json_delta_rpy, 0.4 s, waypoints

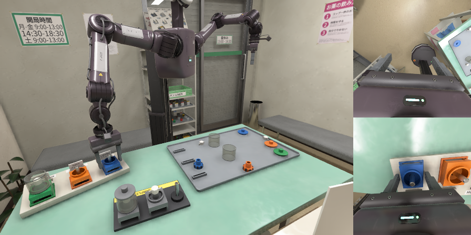R -24 -626 56, 0 0 -100, -52 -86 0, 68. L 483 284 377, 0 0 -100, 0 -100 0, 110. Base. Camera 465 -1060 452, -37 86 -35, 93 38 -5

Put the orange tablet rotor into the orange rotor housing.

{"right": {"position": {"x": 15.4, "y": 7.1, "z": 63.0}}, "left": {"position": {"x": -0.2, "y": 0.7, "z": -0.1}}, "base": {"forward": 0.0, "left": 0.1, "turn_left": 0.0}}
